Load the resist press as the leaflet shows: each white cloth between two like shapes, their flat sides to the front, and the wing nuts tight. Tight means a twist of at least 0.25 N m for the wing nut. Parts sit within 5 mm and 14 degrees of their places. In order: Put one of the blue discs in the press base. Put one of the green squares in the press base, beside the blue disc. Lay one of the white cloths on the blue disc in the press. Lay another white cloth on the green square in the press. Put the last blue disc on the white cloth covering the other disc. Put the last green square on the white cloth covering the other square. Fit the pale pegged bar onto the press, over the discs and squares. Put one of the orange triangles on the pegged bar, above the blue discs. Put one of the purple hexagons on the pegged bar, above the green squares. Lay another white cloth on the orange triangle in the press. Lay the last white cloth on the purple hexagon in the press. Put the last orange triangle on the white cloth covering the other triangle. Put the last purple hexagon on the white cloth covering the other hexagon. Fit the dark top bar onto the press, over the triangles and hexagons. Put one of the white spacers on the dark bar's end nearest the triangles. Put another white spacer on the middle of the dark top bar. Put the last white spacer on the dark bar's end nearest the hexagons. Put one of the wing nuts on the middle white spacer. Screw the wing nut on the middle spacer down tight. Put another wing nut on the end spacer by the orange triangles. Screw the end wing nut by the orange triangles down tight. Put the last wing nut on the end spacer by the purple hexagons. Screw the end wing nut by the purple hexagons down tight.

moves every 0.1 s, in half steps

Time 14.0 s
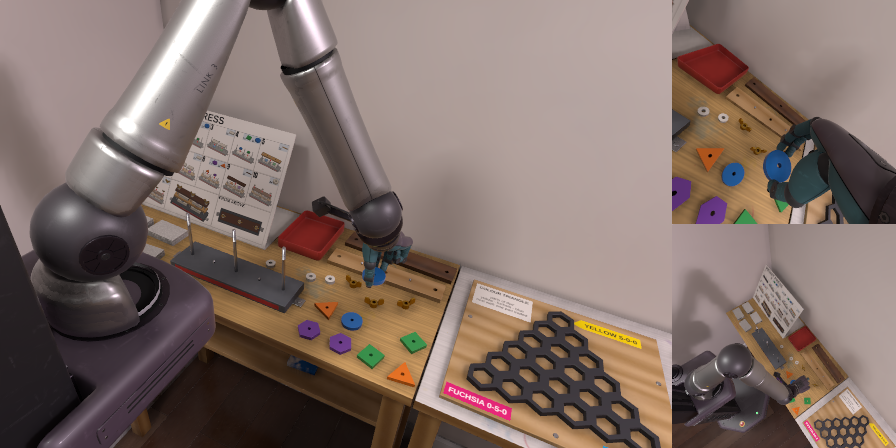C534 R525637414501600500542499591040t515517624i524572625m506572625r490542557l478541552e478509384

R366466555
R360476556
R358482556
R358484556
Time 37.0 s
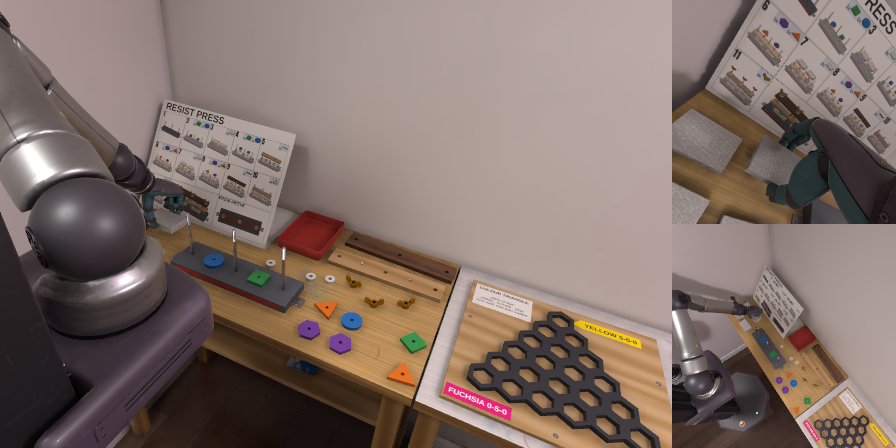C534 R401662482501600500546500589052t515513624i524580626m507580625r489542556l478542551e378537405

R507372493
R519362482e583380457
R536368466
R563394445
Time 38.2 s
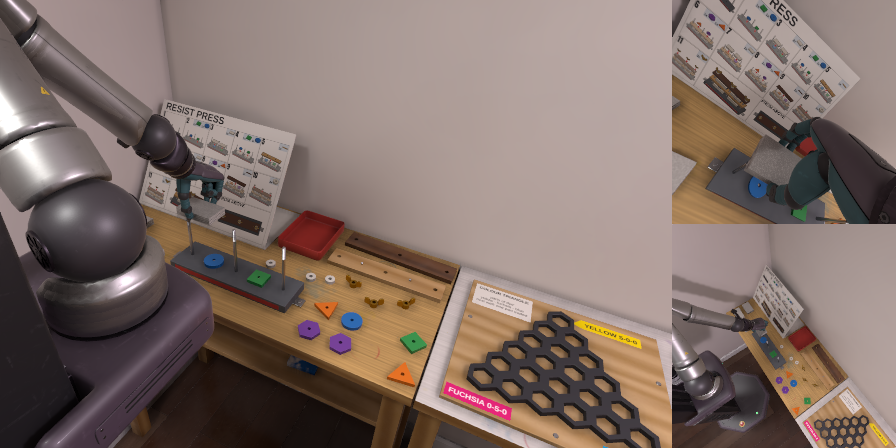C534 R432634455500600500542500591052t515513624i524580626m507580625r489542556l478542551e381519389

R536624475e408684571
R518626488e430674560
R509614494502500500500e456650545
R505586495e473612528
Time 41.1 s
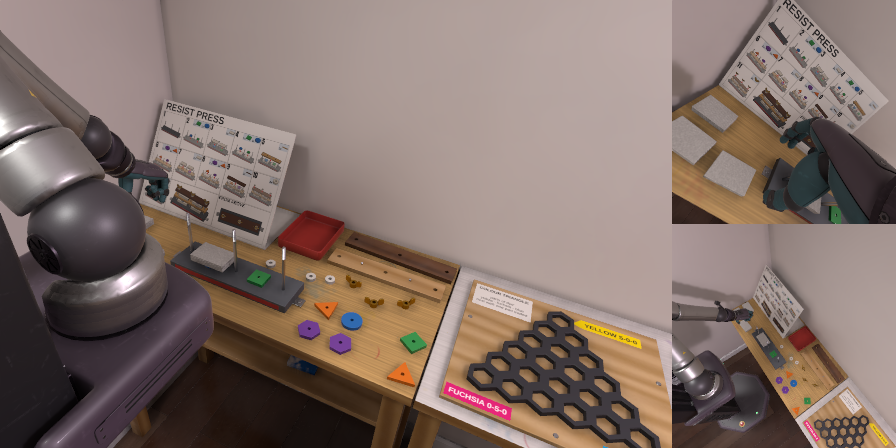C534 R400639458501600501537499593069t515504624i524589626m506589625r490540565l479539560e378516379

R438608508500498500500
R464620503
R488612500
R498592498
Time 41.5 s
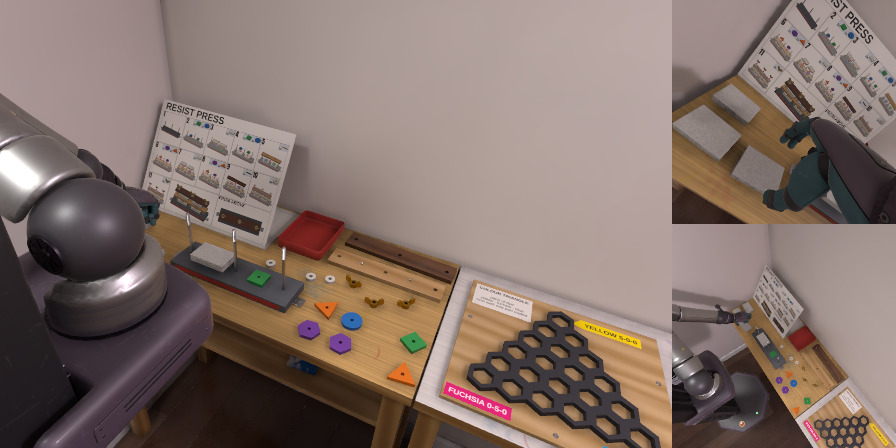C534 R393655458501600500536499593069t515504624i524589626m506589625r490540565l479539560e363534381

R502558498
R502530498
hold
hold
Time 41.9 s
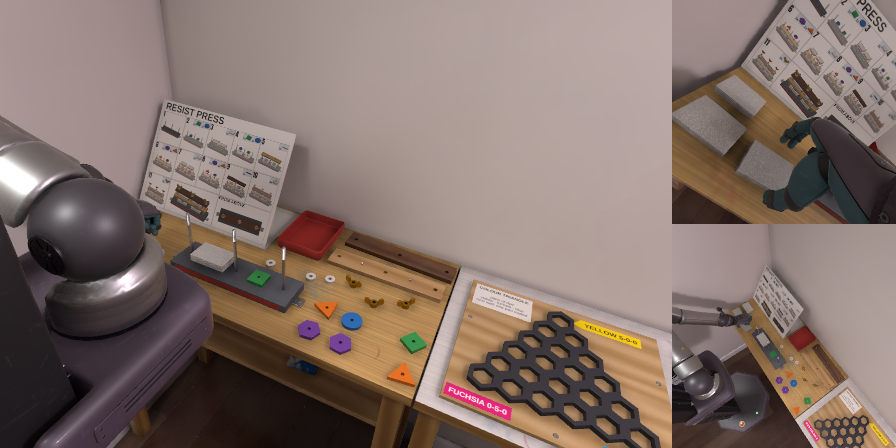C534 R394662458501600501536499593069t515504624i524589626m506589625r490540565l479539560e358544381

hold
hold
R498520500
R496540503
R496550503500500502500
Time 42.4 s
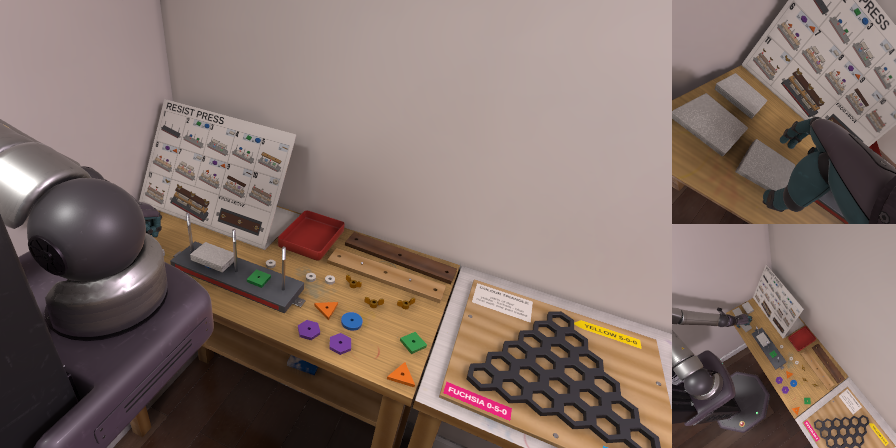C534 R393665459501600501536499593069t515504624i524589626m506589625r490540565l479539560e357547381

R498544502
R500528500
hold
hold
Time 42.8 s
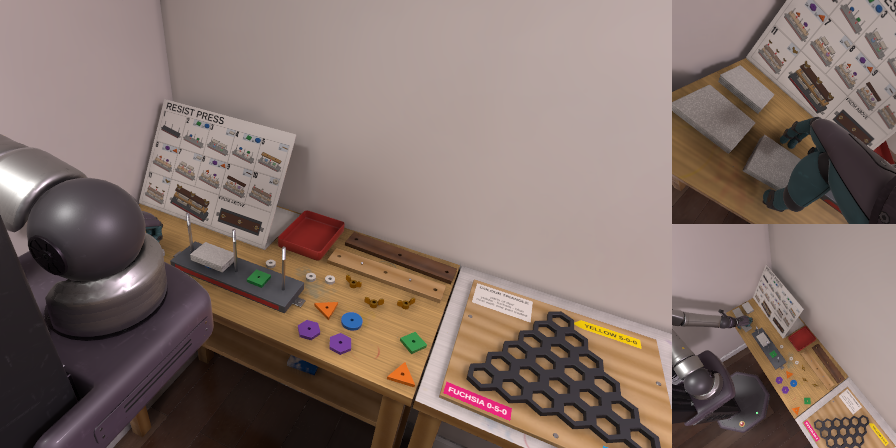C534 R393670459500600501536499593069t515504624i524589626m506589625r490540565l479539560e355554381

hold
hold
Rt500506500i500496500m500494500
Rt500512500i500490500m500488500
Rt500512500i500490500m500488500
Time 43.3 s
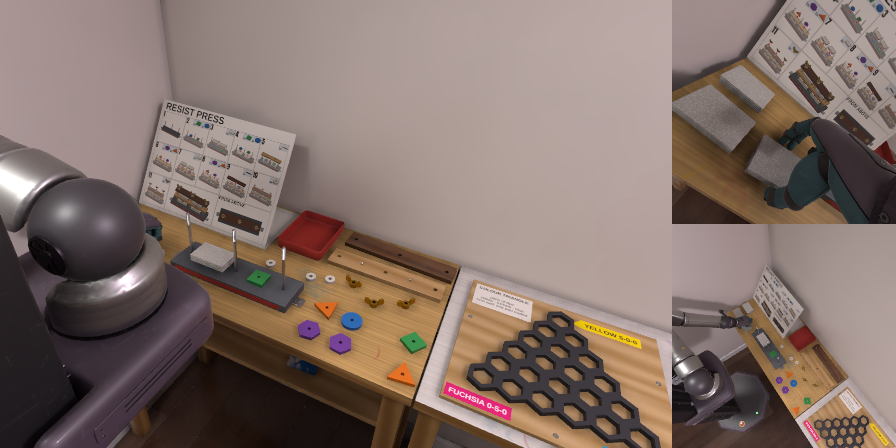C534 R393671459500600501536499593058t515510624i524584626m506583625r490540565l479539560e355554381

Rt500504500i500491500m500495500
Rt499500500i500500499m500499500
Rt500505499i500499499m500498499l500500499
Rt501511499i500498499m500496499r500500497l501500497
Rt501511499i499496500
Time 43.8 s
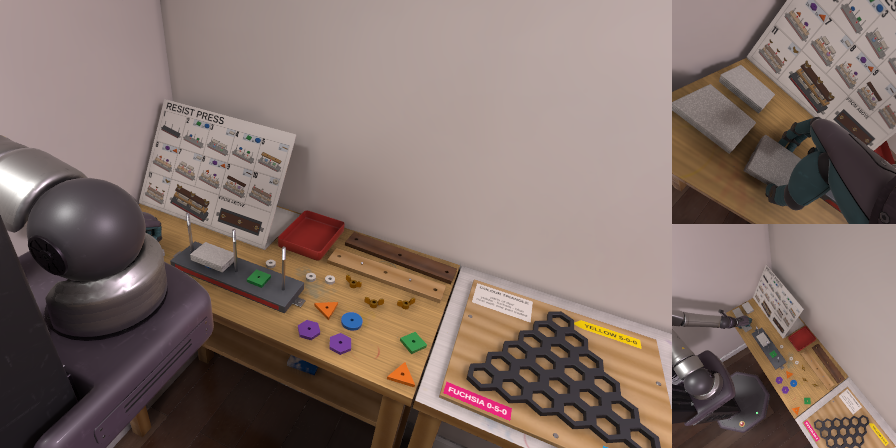C534 R393671459500600501536499593053t515513624i524580625m506580625r490540565l479539559e355554381

Rt500511499i499494500m500494499r500500497l501501497
Rm500493499r500500497l501500497
Rl500500498
R502494500r500500497l500500498
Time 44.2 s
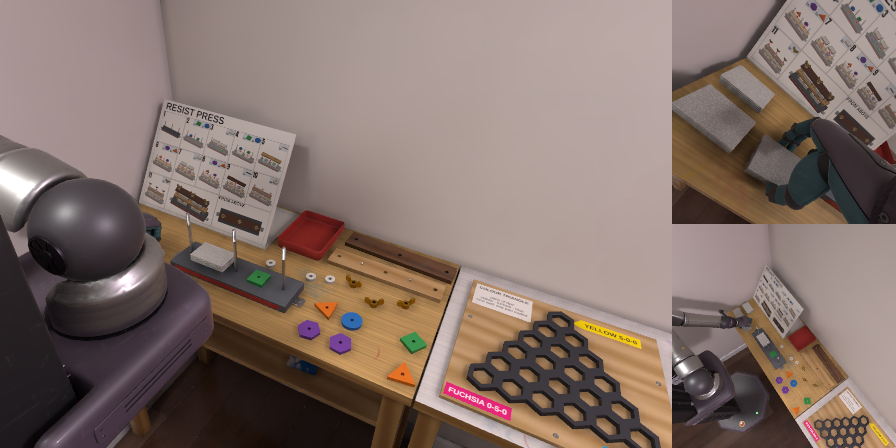C534 R393671459500600501536499593052t515513624i523579625m507579625r490540561l479539555e355554381

R502484500
R502470500r500501497l500501498
R502456498
R502454498
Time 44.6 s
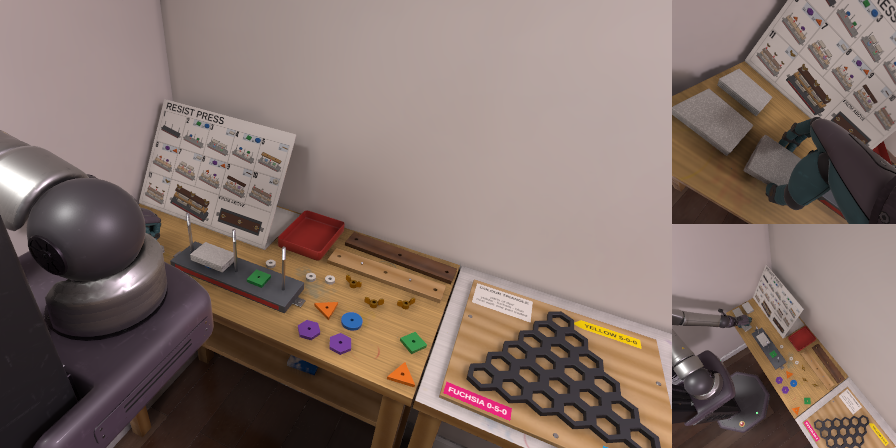C534 R393667459500600501536499593052t515513624i523579625m507579625r490540558l478540553e356550381

Rt501511499r500501499l500501498
hold
hold
Ri500495500r499502499
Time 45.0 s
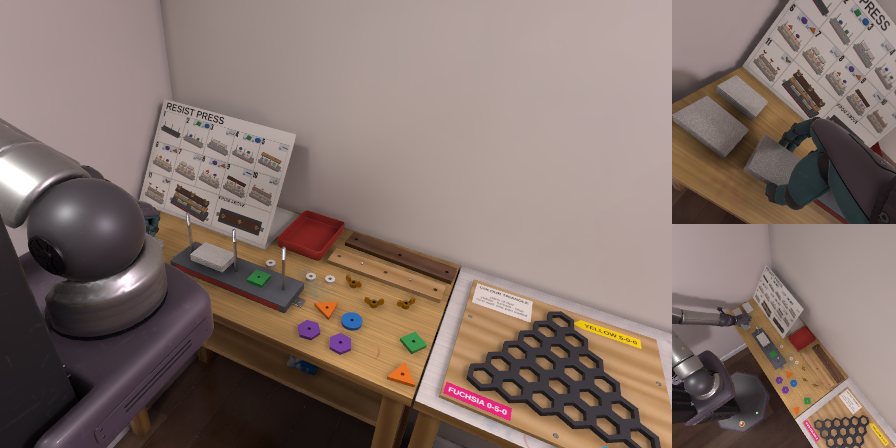C534 R393663459500600501536499593052t515513624i523579625m507579625r490541557l478541551e358546381

hold
R502492498
R502468498
R502436498
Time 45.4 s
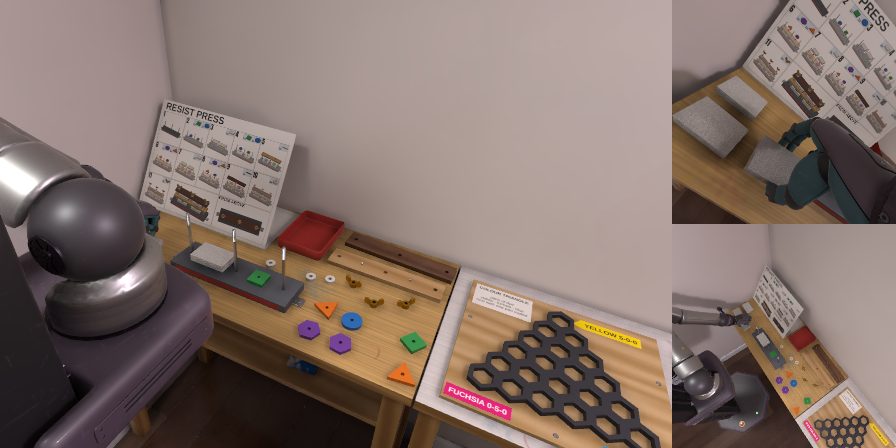C534 R393662459500600501536499593052t515513624i524579626m507579625r490543556l478541551e358544381

R502400500
R504374499
R509360496e632334497
R521358492e646344488
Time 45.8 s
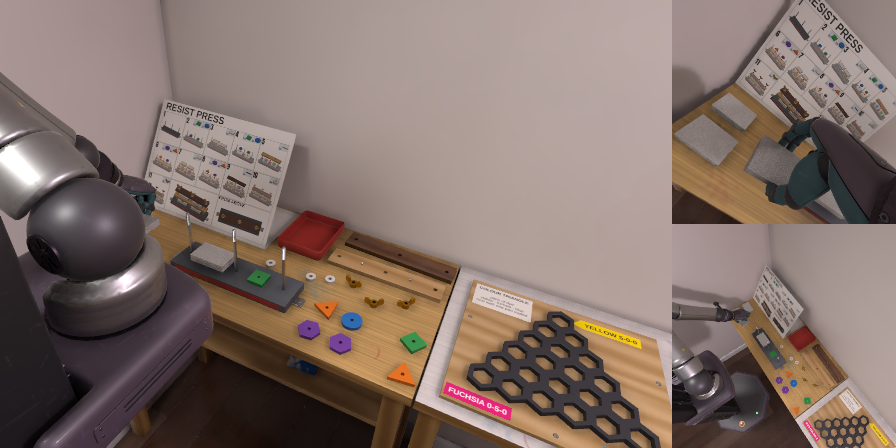C534 R393645459500600501536499593052t516513624i524579626m507579625r490543556l478541551e372523381

R550374484e636372476
R583396476e616402469
R612434466498502498500e574440471
R629466461e528474478
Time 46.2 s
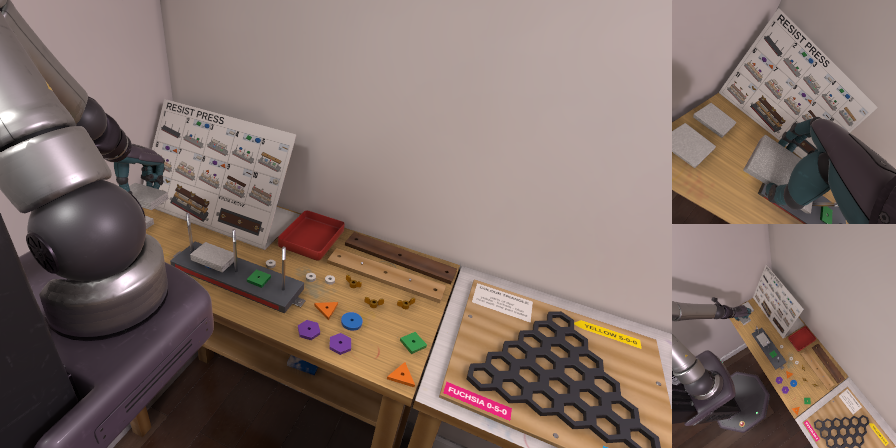C534 R401628457500600501536499593052t516513624i524579626m507579625r490543556l478541551e391505376

R638492457500504500500e486506491
R643502458e458528506
R642506456500504500500e450542524
R644508456500504500500e458548545
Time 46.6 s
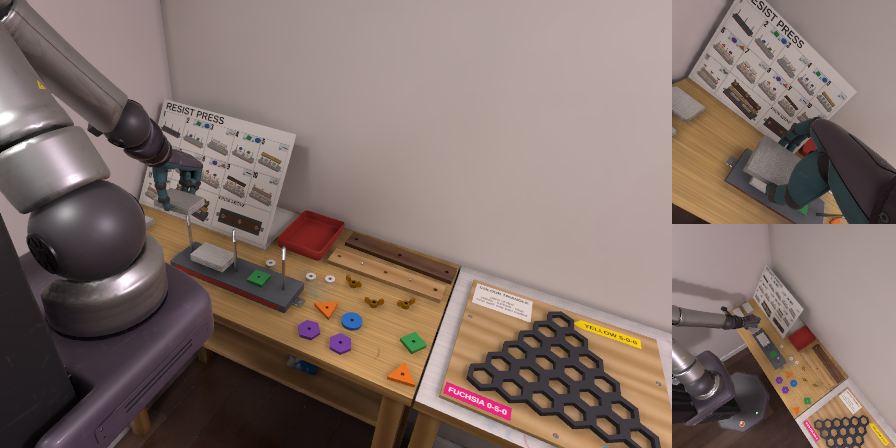C534 R425627450500600501538499593052t516513624i524579626m507579625r490543556l478541551e387507376

R642508456500504500500e474548566
R644510456500504500500
R642516456500504500500
R637530459
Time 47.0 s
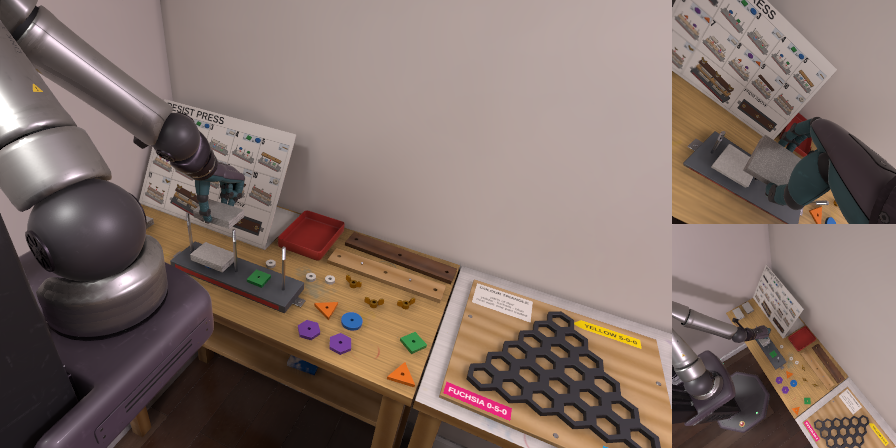C534 R445628444500600500539500592052t516513624i524579626m507579625r490543556l478541551e385515388

R619560465
R598588471
R565616479
R538630486502502500500
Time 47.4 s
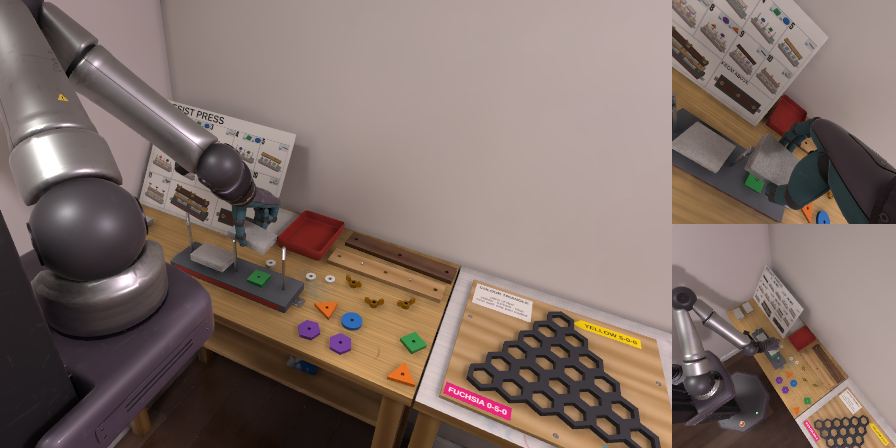C534 R463638439500600500540500592052t516513624i524579626m507579625r490543556l478541551e389533412

R517628491
R507614493
R503584493
R501558496
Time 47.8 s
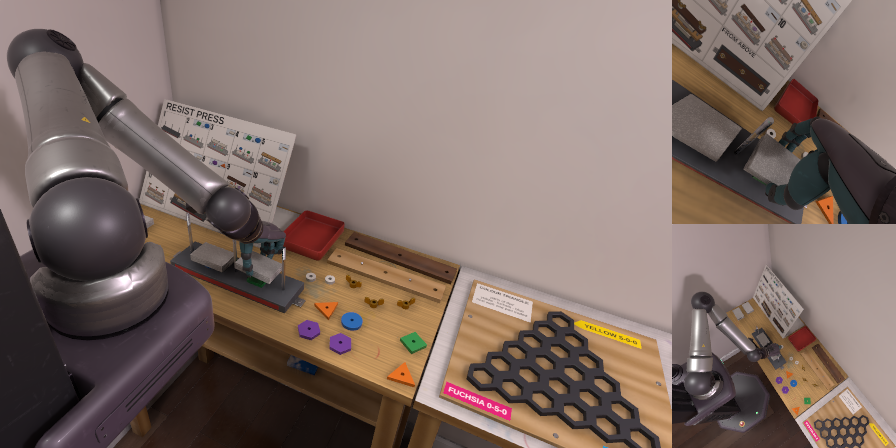C534 R467659438500600501541499591052t516513624i524579626m507579625r490543556l478541551e390555423

R499530496500500500500
hold
hold
hold
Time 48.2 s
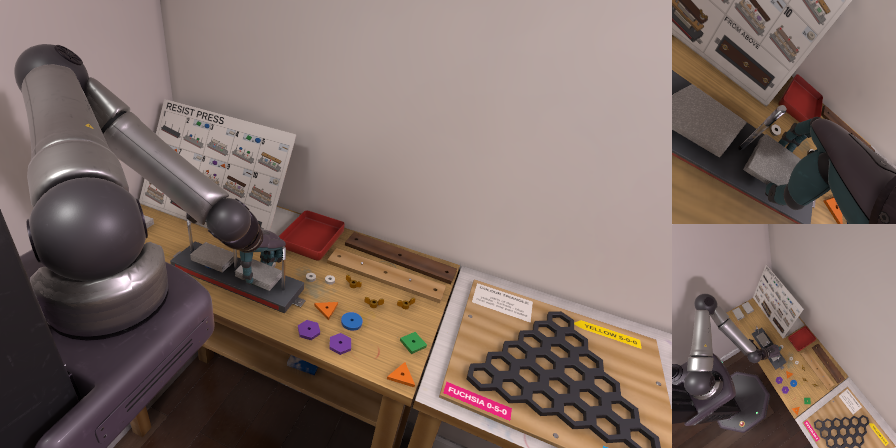C534 R466663438500600501541499591052t516513624i524580626m507579625r490543556l478541551e390559424

R502500498
Rt500508499i500497499m499496499
Rt500502500i500499500m500499500
R502498498t500499500i500501500m500501500
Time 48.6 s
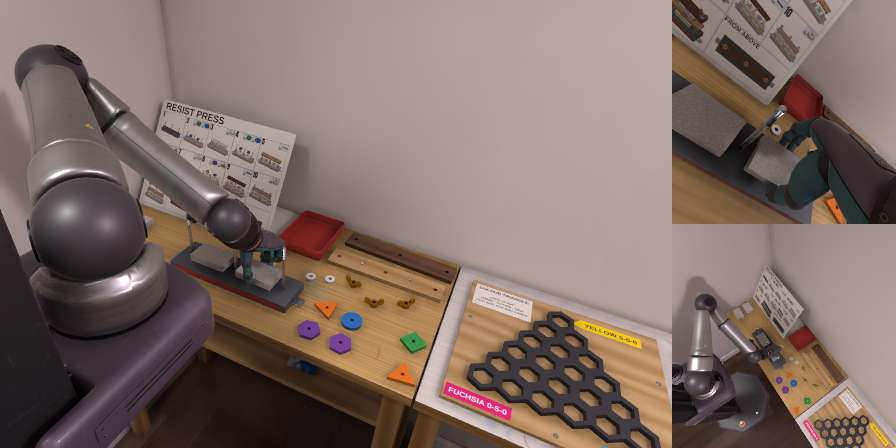C534 R467663438500600500541500591053t516512624i524580625m506580625r490543556l478541551e390559424

Rt500497500i500503500m500503500
R502492498t500495500i500506500m500506500
R502476498t500492500i500508500m500509500r500499502l501498503
R502452498t500495500m500506500r500498506l501498505
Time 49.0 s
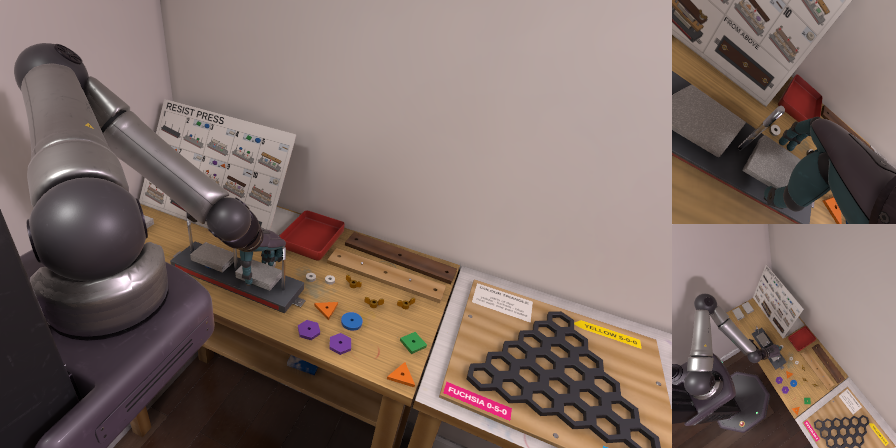C534 R467662438500600500541500591065t515507624i524586626m507586625r490542557l478541551e390558424

R504416497r500499504l500499504
R513392491l500500505e513382461
R541392480500498500500r501498503
R572416464500494500500r501498504l501499503
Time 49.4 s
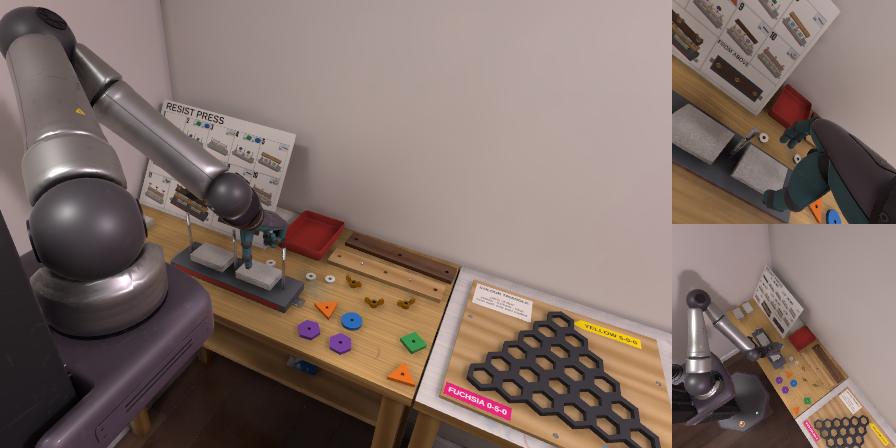C534 R468648437500600501541499591070t515504624i524589626m506589625r490541562l478539558e392543419

R603464454500488500500r500499503l501500502
R618508447500482500500r500500502
R623540443500478500500
R625554441500474500500r500501501
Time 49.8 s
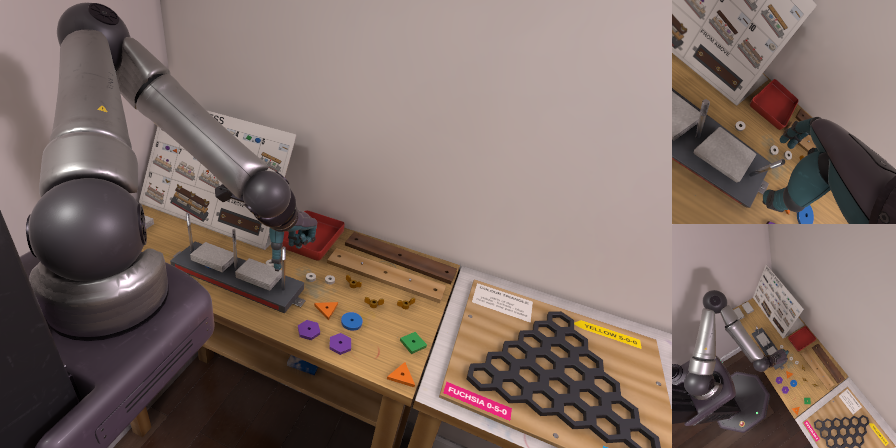C534 R483644431501600500534499594070t515504624i524589626m506589625r490539565l479539560e412545429

R625560441500472502500
R625562439500470502500
R623562441500472502500e678594512
R617560443500474500500e660592495
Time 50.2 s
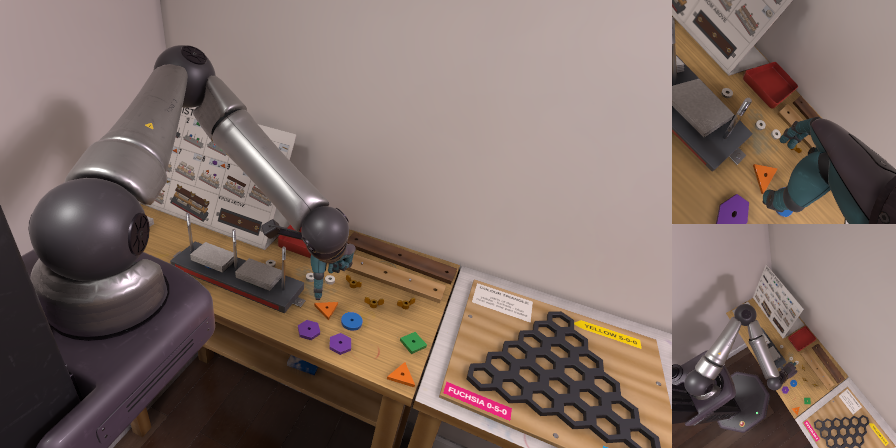C534 R505655422500600500518500598070t515504624i524589626m506589625r490540566l479539560e441560436

R601554452502480500500
R576546463502486500500
R546530477
hold
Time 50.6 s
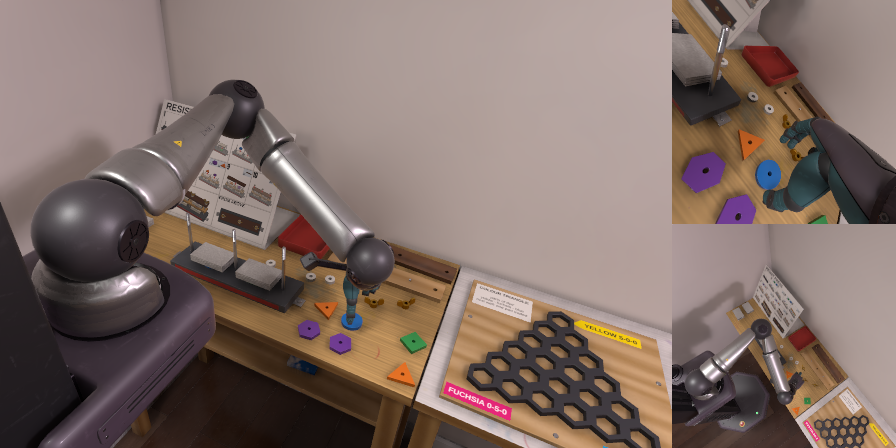C534 R519663415499600501508499600070t515504624i524589626m506589625r490540566l479539560e460570434

R507504495
hold
hold
R500512498t500506500i500496500m500495500
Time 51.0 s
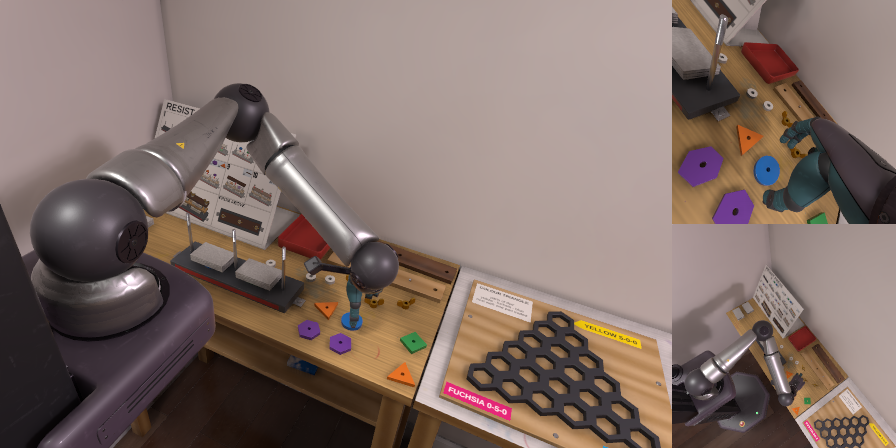C534 R520663415500600501508499600070t515504624i524589626m506589625r490540566l479539560e461571433

R500524498
R499534496t499505500i500496500m500495500
R499538496i499500500m500499500
R500536498t500506500i500497500m500497500r500500499l500500499e502530502
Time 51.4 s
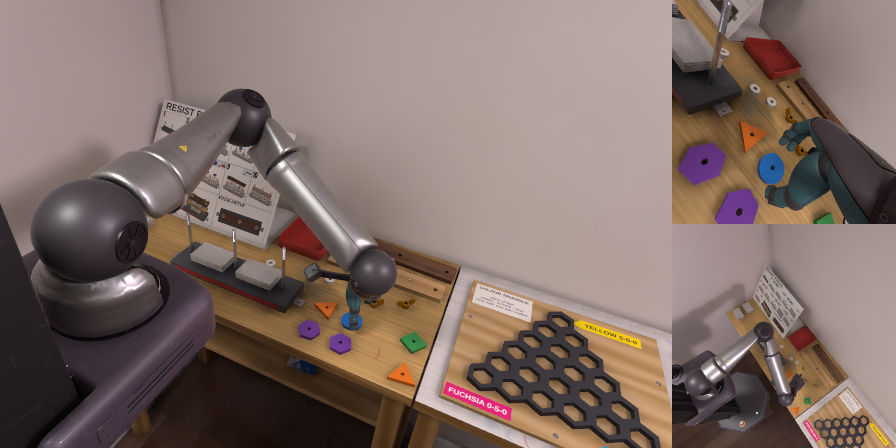C534 R520668415500600501508499600059t515510624i524585626m506583625r490540566l479539560e462573433

R500532498t500502500i500499500m500499500r499500500l500499500e500528502
R498520498t500506500i500497500m500496500r500500499l500500499e500520500
R498512498t500498500i500499500m500501500r500500501l500500501e502510500
Rm500501500
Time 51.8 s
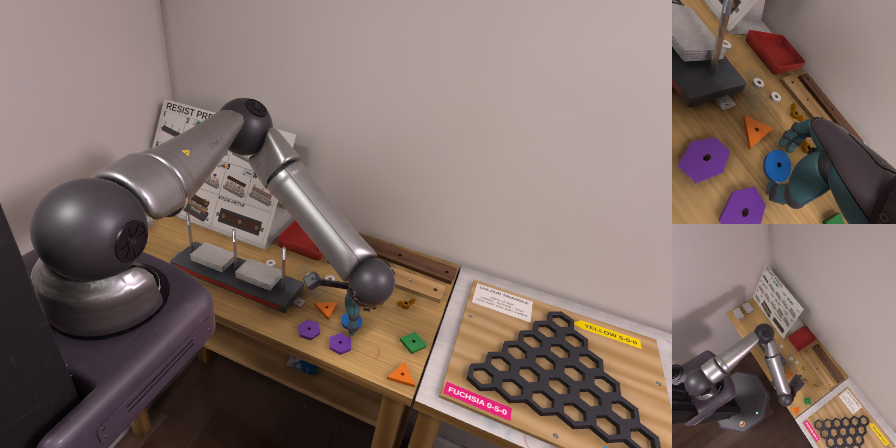C534 R520672414500600501508499600052t515514624i524582626m506581625r490540565l479539559e462577433

Rt500496500
Rt500496500
Rt500496500l500500499
Rt500510500i500489500m500488500
R500500498
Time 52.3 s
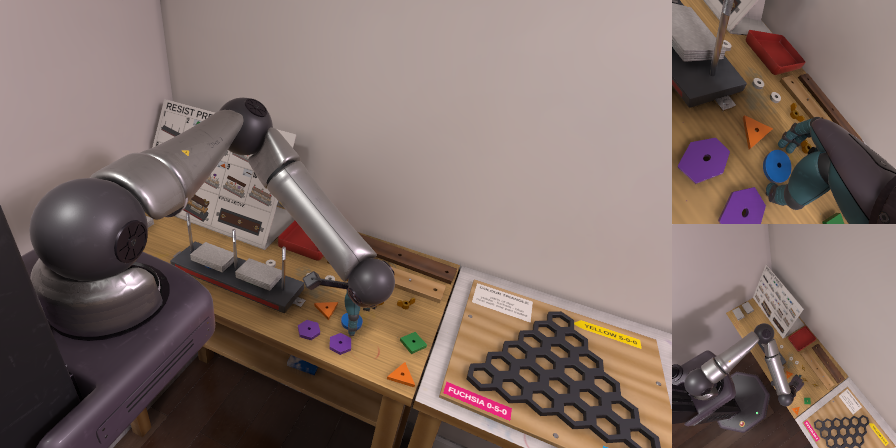C534 R520672414500600501508499600046t515515624i524577626m506576625r490540566l478539559e462577433

Rt500502500i500499500m500499500
Rt501506499i500499499m500500499r500500499l501500499
Rt501508499i500498499m500499499r500500497l501500497
Rm500497499
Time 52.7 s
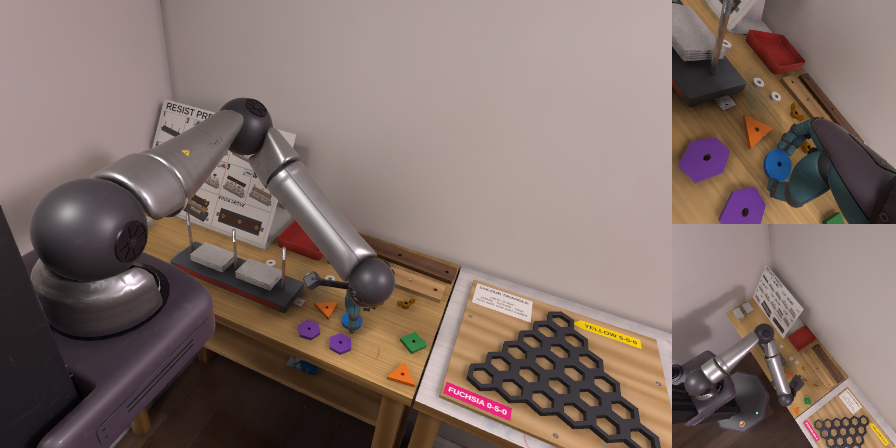C534 R520672414500600501508500600041t515519624i524575625m506575625r490540564l479539557e462577433

Rr500500497l501500497
Ri499497500m500497500r500500497
R500498498t500507499r500500497l500500498
R500490498r500500497l500500498
